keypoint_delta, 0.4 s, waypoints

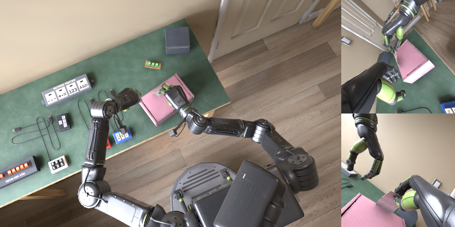R -49 1192 425, -43 70 57, -42 -71 57, 0, tips 15 42 123, 24 54 125, 6 54 124, -11 43 56, -22 42 51. L -189 1204 371, -9 98 15, -80 2 -60, 33, tips 15 -23 124, 21 -71 125, 4 -71 125, -13 -72 121, -27 -74 110. Base. Camera 1349, -2 96 26, 100 2 0

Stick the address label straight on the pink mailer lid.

R509523487t501509497i499494497m501495498r500500500l501499501 L507502507497501497504501502t500500500i500500500m500500501r500500500l500500500 B500500500
